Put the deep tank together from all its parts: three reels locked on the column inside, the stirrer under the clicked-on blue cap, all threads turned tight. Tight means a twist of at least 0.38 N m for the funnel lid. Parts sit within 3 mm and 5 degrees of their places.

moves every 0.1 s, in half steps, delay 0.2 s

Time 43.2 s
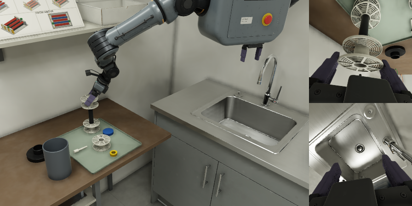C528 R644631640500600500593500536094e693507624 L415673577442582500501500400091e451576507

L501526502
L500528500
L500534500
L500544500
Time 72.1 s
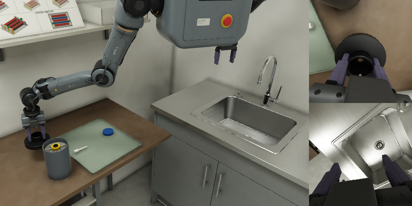C528 R602631625500600500593500536094e650507608 L367691516500600500409500458050e450610519

L549418456502430499500e524510388
L552440457502428499500e531504393
L555462455501428497500e540500416
L554478453499428498500e548500439
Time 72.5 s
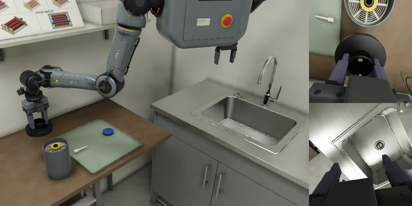C528 R602631624500600500593500536094e650507608 L376669508499600500438500422050e458614500

L555498451499426498500e555504462
L557516450500426500500e560506485
L551528455500438500500e556508510
L540536466499454498500e543508527
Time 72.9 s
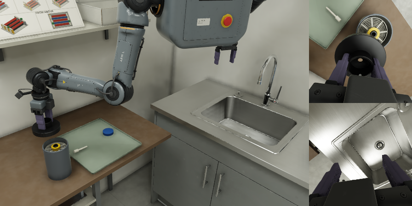C528 R602631625500600500593500536094e651507608 L388664498500600500489500401050e468614486

L523530480499472498500e524506526
L510516490498488501500e508504514
L503506496498496501500e501502506
hold
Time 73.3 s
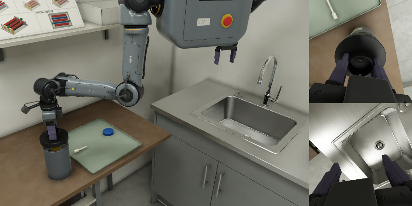C528 R602631625500600500593500536094e651507608 L397671490501600500525500403050e478616491

hold
L499502498
L499514498
L500526500
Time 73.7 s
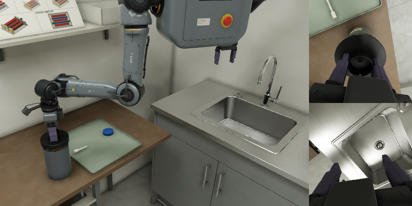C528 R602631625500600500593500536094e651507608 L398671490500600500527500404050e478616491

L499530503
L500526500
L500516500500506500500
L503508501500516500500
